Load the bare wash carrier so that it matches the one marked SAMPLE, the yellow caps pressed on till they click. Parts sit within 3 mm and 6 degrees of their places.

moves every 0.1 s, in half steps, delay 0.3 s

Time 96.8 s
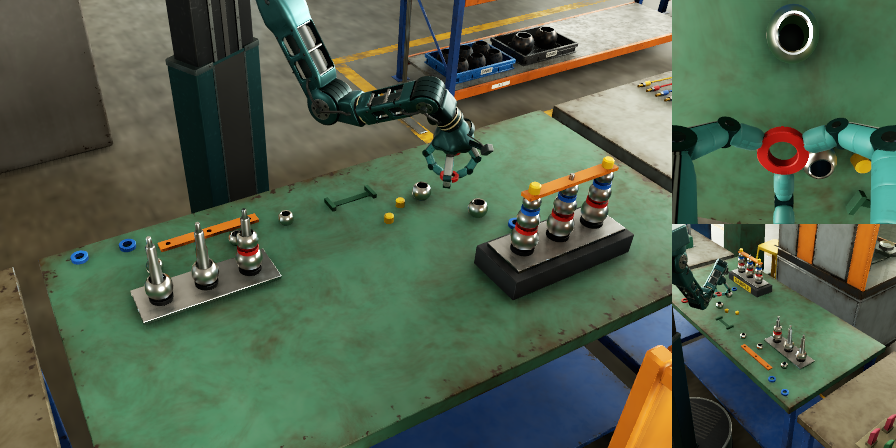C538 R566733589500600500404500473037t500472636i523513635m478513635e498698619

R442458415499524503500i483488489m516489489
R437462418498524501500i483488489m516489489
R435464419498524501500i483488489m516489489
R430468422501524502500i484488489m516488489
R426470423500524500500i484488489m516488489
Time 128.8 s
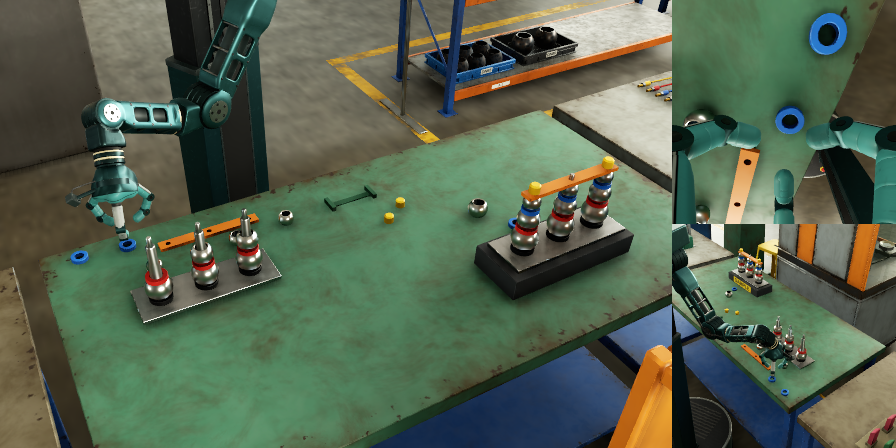C538 R387733544500600500476500597045t500469637i526515636m473515636e427693606

R501520497
R501542497
R502552499
R502548499
R500540500
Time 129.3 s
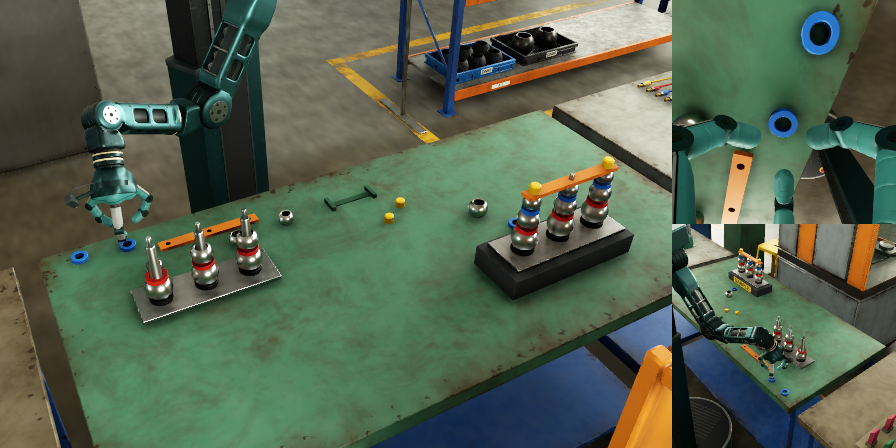C538 R386735544500600500477500597045t500469637i526515636m473515636e427694607

R500528500t500501499i498499500m502499500
R500516500t500507499i493496500m507496500
Rt500510500i490494500m510494500
Rt500512500i490494500m510494500
Rt500501500i500500499m501499500
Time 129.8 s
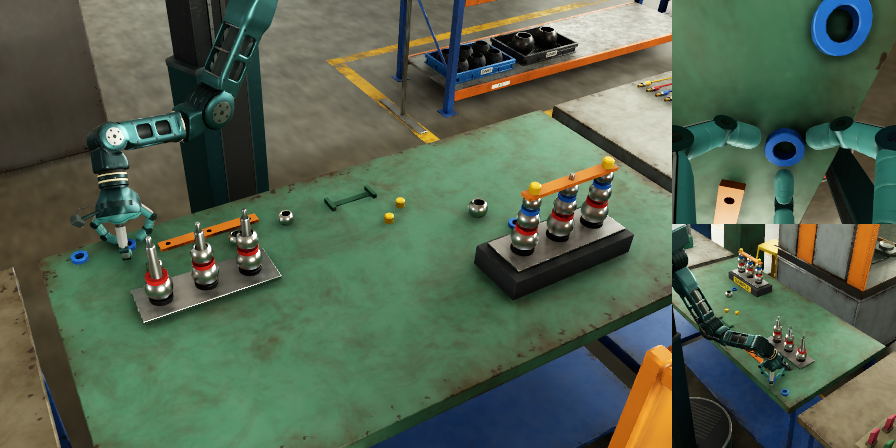C538 R386747544500600501477499597044t500469637i526515636m473515636e428695608

R501504502t500503496i492496494m508496494
R501504502499500498500t500509492i484491487m515491488
Rt500514490i480488484m520489484
Rt500513492i481489486m519489486
R500496500
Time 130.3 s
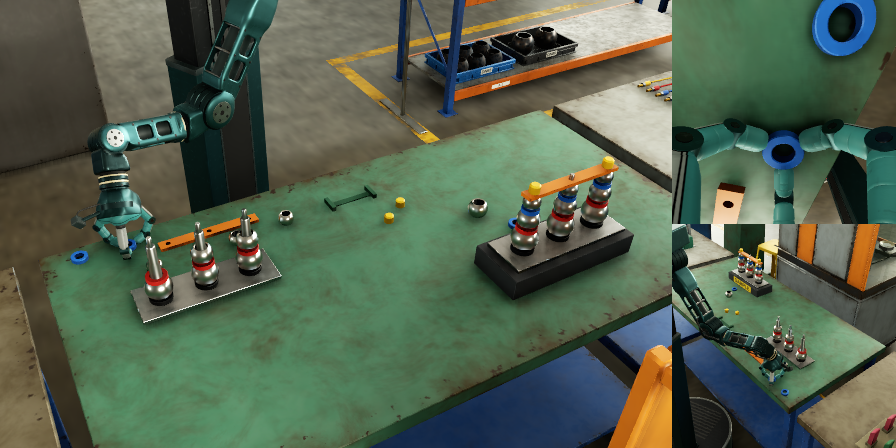C538 R386748544500600500477500597031t500476637i520512636m480512637e428695608

R499484498
R502466495
R510448484500498500500
R521436471500494500500
R532426458500492500500
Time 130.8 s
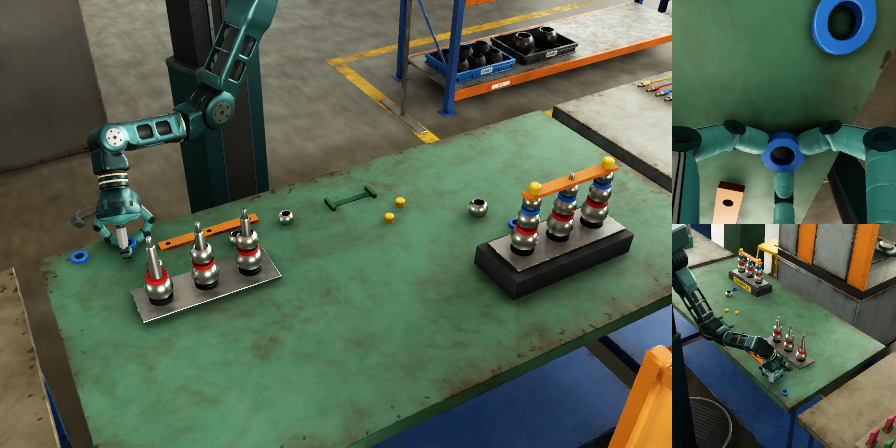C538 R386747544500600500477500597028t500477635i519511635m481511635e428695608

R541422449500490500500
R549424447502490499500
R555428449502490499500
R558430452500488500500
R564430453500488500500
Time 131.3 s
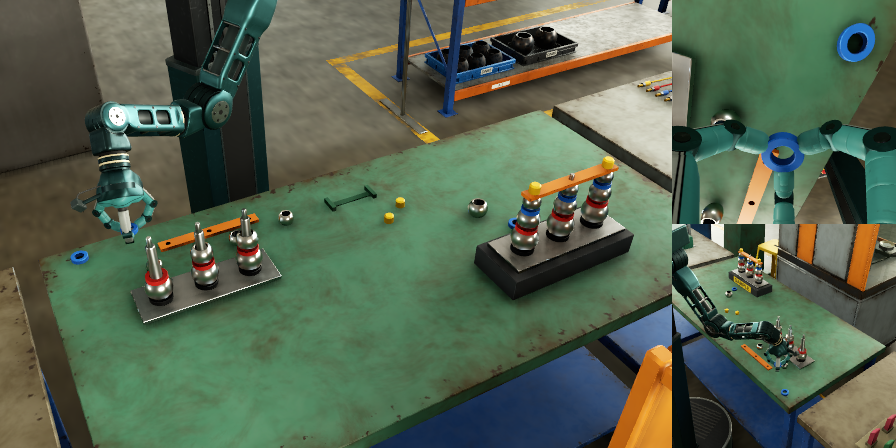C538 R393729535500600499471501596028t500477635i519511635m481511635e428691602

R569434455500490500500
R573438458500490500500
R578444459500488500500
R582448462500488500500
R580464467499490498500
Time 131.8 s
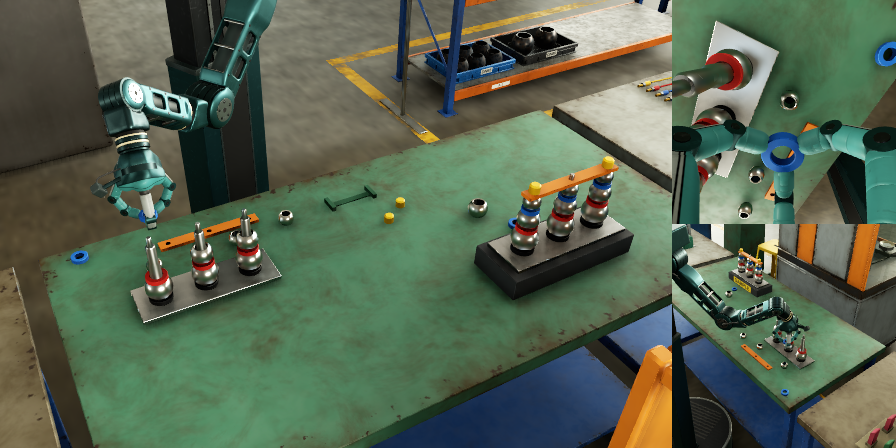C538 R410710523499600500462500592028t500477635i519511635m481511635e432684589

R574484473499492498500
R551508480499494498500
R527526491
R510522497502498499500
R502506499500498500500
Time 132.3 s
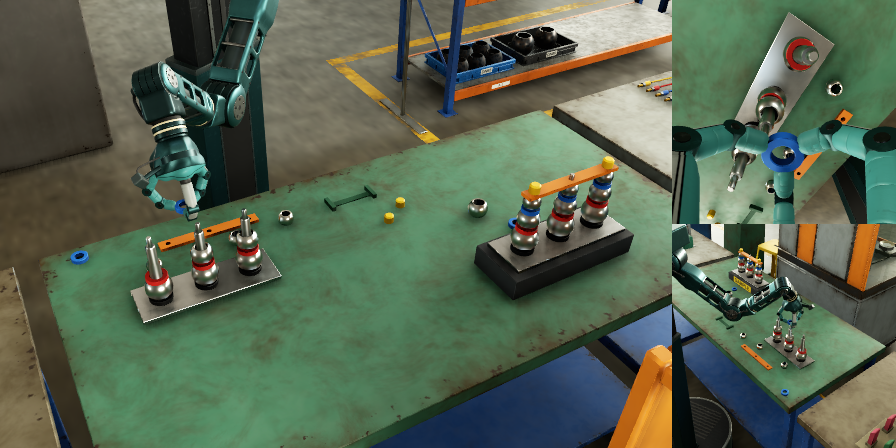C538 R431699513500600500453500588028t500477635i519511635m481511635e440679581

R500500500
hold
hold
hold
R499518503
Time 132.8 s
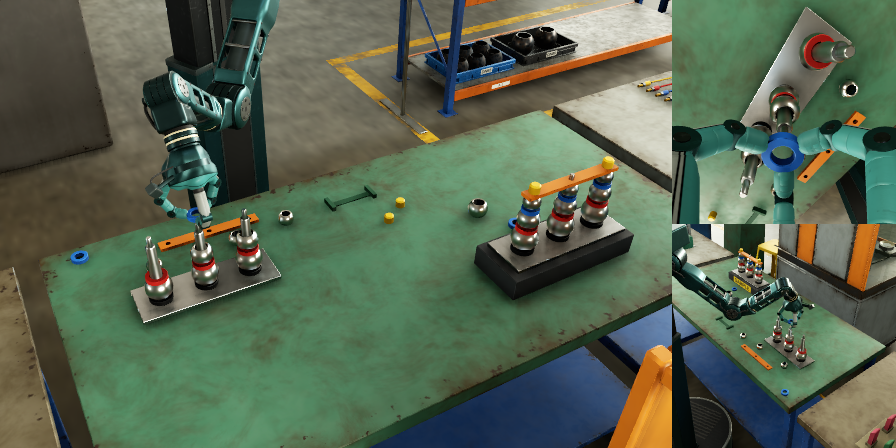C538 R434703512500600500451500587028t500477635i519511635m481511635e443680581

R499538503
R499550503
R498552501
R500550500
R500544500t500510494i486491491m514492491
R500534500t500503498i495497497m505497497
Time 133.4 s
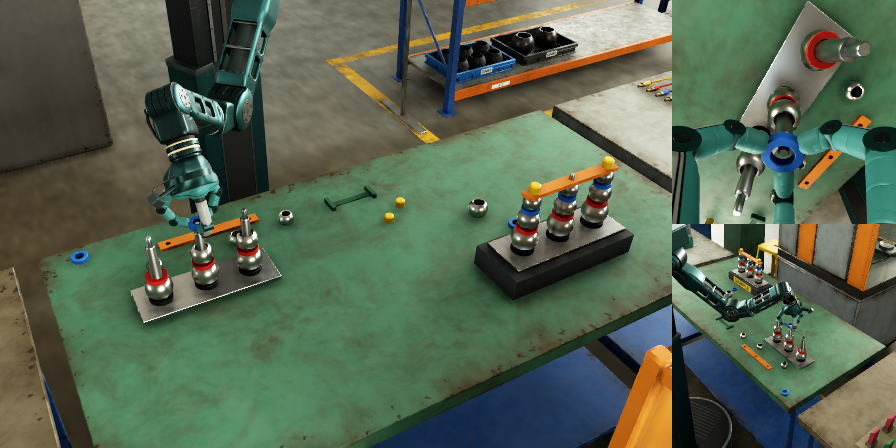C538 R434710512500600500451500587028t500477635i519511635m481511635e443683583

R500524500t500499500i500500501m500500501
R500512500t500499500i501500500m499500500
Rt500499500i501501500m499501500
R501502502t500498500i501501499m499501499
Rt500494501i505503500m496503500
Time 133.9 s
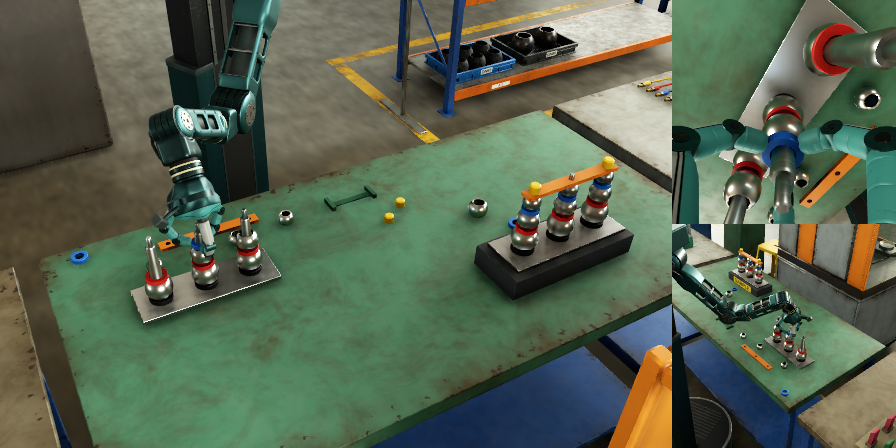C538 R434720512500600500451500587030t500475635i520511636m480512636e444686586

R500500500t500494501i506504500m495503500
Rt500497501m496502501
R500494500i502501500
R500470500
R500442500t500497502i503502504m496502504
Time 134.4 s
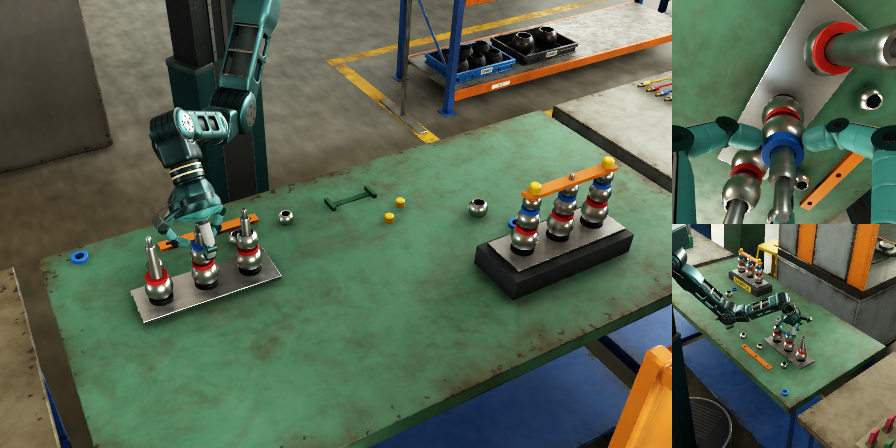C538 R434721512500600500451500587041t500469636i525514636m475514636e444687587

R502422499t500497503i504502505
R506418499
R528432492500494500500t500499501m498501501
R556452487502488499500
R583472482502484499500
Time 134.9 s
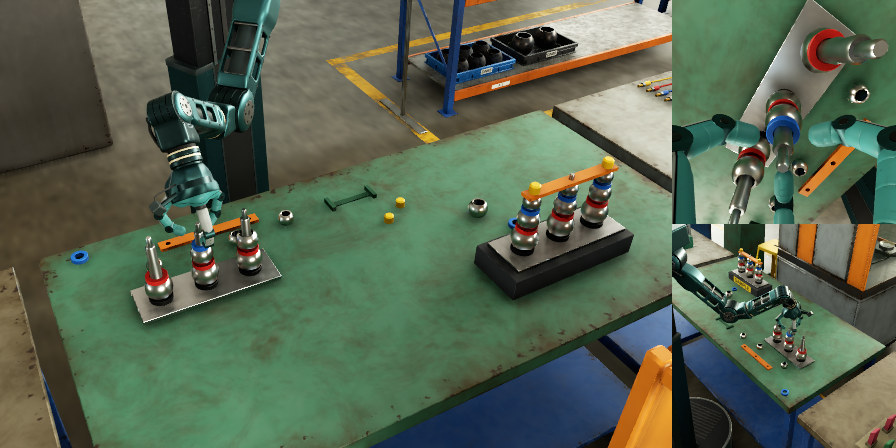C538 R434710512500600499451500587050t500467638i529517639m471517639e443683584

R600488480499480498500t500499501
R607500485499478498500
R607506489500478500500
R607510494500478500500
R606512496499478498500
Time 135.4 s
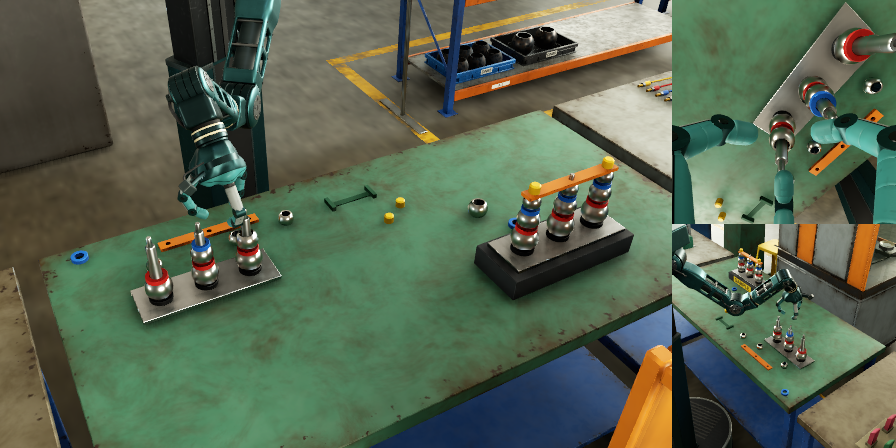C538 R451699509501600499441501581053t500466640i531518641m470518640e450678577

R606514501501480497500
R607516507501480497500
R606516513499480498500
R604518518500478500500
R603520521500478500500
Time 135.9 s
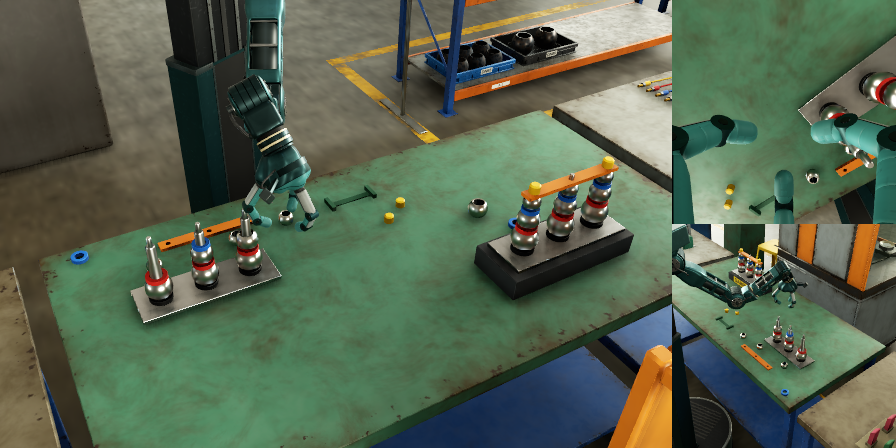C538 R480701508501600500426501567054t500465640i531518641m470518640e464678576

R602520526499480498500
R600522531499480498500
R599522534499480498500
R598522537500480500500
R596524542500480500500
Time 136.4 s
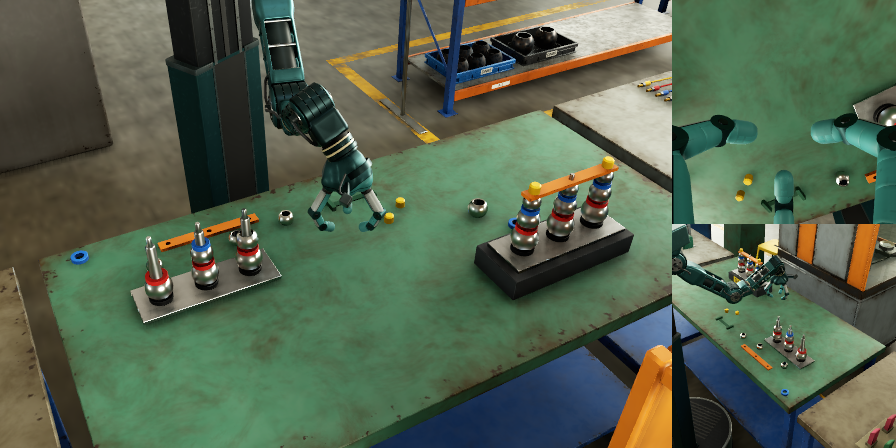C538 R509706513501600500414501551054t500465640i531518641m470518640e478679579

R595526548501480497500
R590526552501480497500
R588526556500478500500
R585526559500478500500
R584526562500480500500
